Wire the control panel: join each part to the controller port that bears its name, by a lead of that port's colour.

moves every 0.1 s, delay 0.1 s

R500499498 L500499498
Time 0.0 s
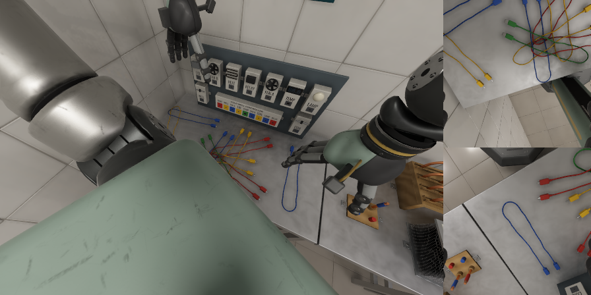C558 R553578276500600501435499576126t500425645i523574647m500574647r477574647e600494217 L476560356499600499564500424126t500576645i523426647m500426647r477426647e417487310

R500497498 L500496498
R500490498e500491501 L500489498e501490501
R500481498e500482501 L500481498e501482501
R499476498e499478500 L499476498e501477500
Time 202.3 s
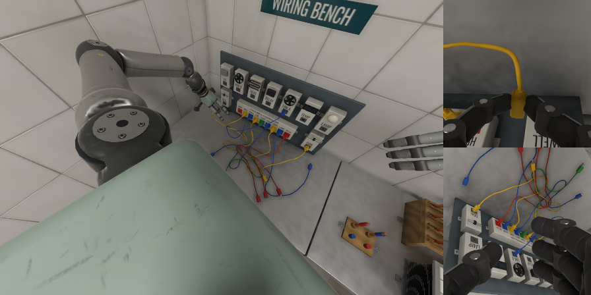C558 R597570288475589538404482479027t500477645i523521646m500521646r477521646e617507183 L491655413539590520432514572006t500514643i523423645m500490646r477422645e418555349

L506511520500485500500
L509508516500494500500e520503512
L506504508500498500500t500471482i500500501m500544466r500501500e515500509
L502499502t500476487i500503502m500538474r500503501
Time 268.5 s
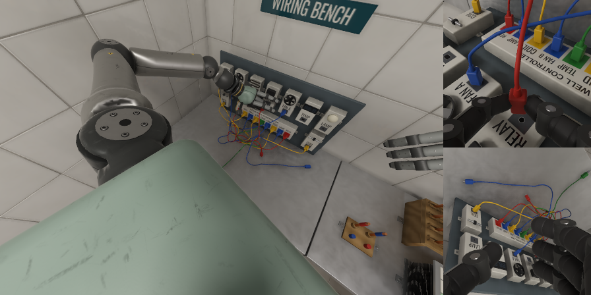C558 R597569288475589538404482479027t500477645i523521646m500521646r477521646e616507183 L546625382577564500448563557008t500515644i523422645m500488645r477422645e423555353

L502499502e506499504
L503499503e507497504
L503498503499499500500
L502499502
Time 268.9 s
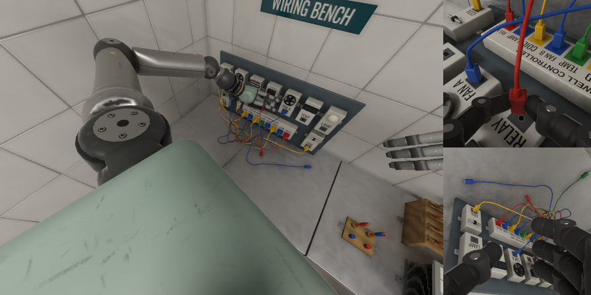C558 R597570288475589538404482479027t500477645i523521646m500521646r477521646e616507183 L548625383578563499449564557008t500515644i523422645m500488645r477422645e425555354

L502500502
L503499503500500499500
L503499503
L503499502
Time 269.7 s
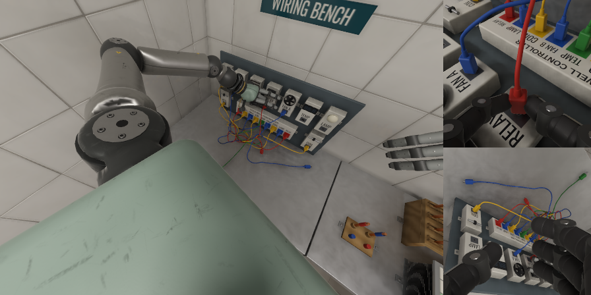C558 R597570288475589538404482479027t500477645i523521646m500521646r477521646e616507183 L550625387578562499449565556009t500515644i523423645m500488646r477423646e428556355

L504499504t500481491i500501500m500531483r500501500
L505499505t500477489i500498499m500535478r500498499
L506500506t500474486i500497499m500539473
L507500506t500471484i500497499m500543469r500498499
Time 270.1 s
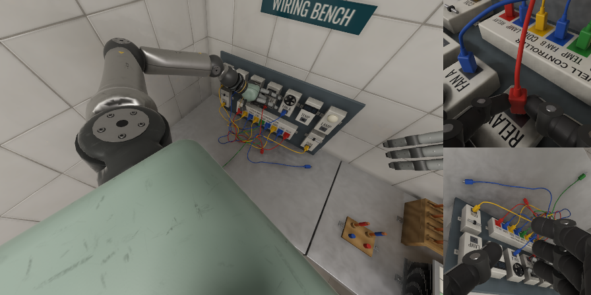C558 R597570288475589538404483479027t500477645i523521646m500521646r477521646e617507184 L551626388578562499449565556009t500515644i523426646m500488646r477425646e430556356

L508499507t500468481m500546464r500498499
L509499509
L510499510
L511499511i500499500
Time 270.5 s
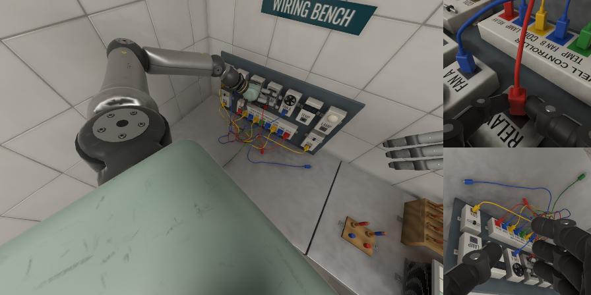C558 R598569289475589538404483479027t500477645i523521646m500521646r477521646e617507185 L553626389578563498449565556008t500514643i523423645m500488645r477423645e432557358

L501500500500500500500
L500501497500500500500
hold
hold
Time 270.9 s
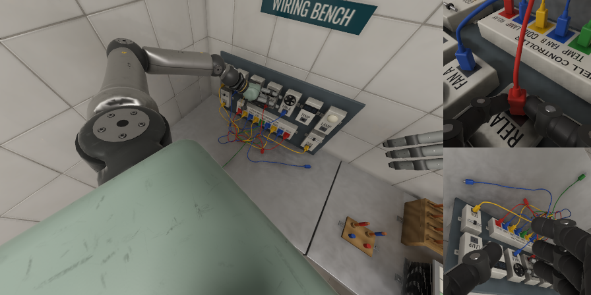C558 R598570289475589538404482479027t500477645i523521646m500521646r477521646e617507184 L552626389578563498449565556008t500514643i523422645m500488645r477423645e431556356

hold
hold
L502500498501500500500
L501500497
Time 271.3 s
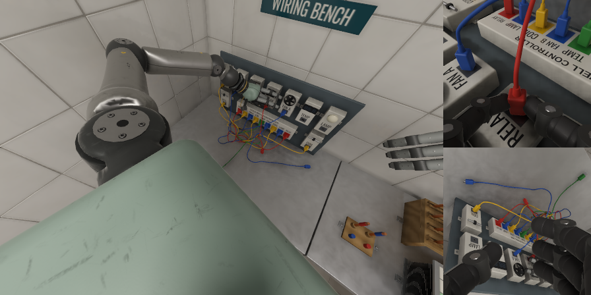C558 R597570288475589538404482479027t500477645i523521646m500521646r477521646e617507184 L552626389578563499449565556008t500514643i523422645m500488645r477423645e431556356

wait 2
Lt500476487m500538476
L500500498t500491496m500515494
L500499498t500501500m500501500
L499499497m500500499
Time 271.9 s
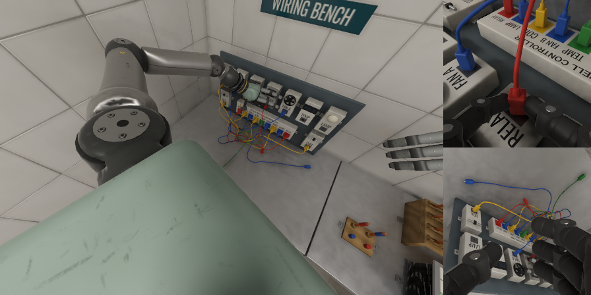C558 R597570288475589538404482479027t500477645i523521646m500521646r477521646e616507183 L552626388578563499449565556012t500516643i523422645m500486646r477423645e430556356

L499498497t500501500m500500499
L498497498t500499500
L493494497t500501500i500498499m500499500r500498499
L486490495t500505500i500494497m500495500r500494497
L477488487501501500500t500508500i500486492m500493500r500485492
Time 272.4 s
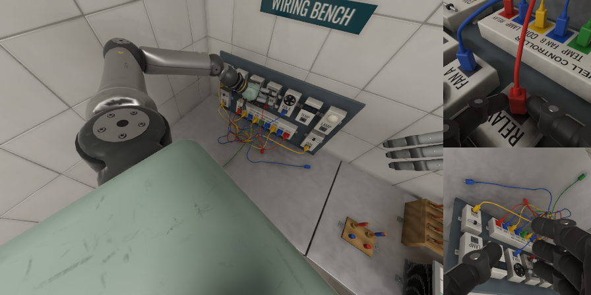C558 R597570288475589538404482479027t500477645i523521646m500521646r477521646e616507183 L550625388578563499449565556014t500517644i523422645m500485646r477422645e428556355

L471488478501503501500t500506501i500482489r500483491
L477495474503509503500t500503501i500483489m500497501r500487492
L488502475505514505500i500488491r500488491
L496507477506516506500i500493494r500494495
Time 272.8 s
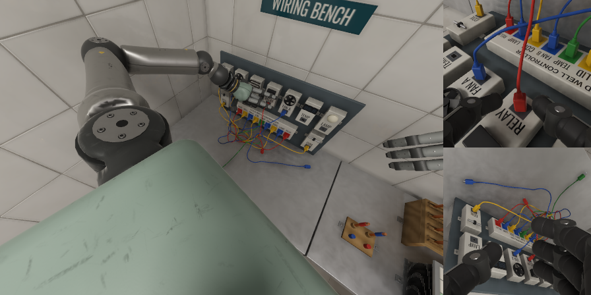C558 R597569288475589538404483479027t500477645i523521646m500521646r477521646e617507183 L540621380577564496451562561026t500523644i523405636m500479646r477405636e419554350

L499509477506517507500r500492493
L499509477506516506500i500496496r500493494
L498508477507516505500i500497498r500496496
L497508477507516505500r500497497
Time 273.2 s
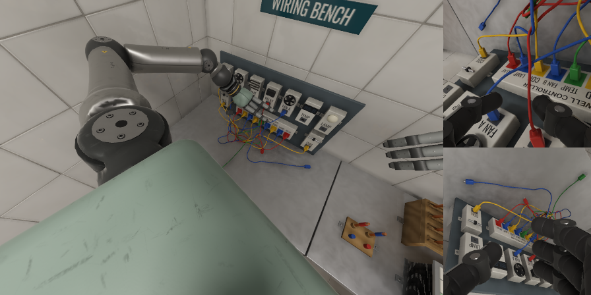C558 R597570288475589538404482479027t500477645i523521646m500521646r477521646e616507183 L538626369567572483465551579026t500523644i523401633m500479647r477399631e422554352

L498508477508516505500i500496496r500499499
L499509477508516504500
L499509477508516504500i500498498
L498509477508516503500
